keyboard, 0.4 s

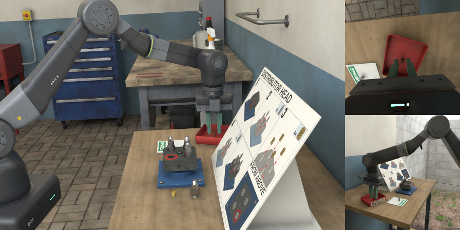R 113 444 1165, 0 100 0, 100 0 0, 21. Base. Camera 475, -2 31 95, 100 5 0

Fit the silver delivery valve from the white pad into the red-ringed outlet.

> a8 r36 s3
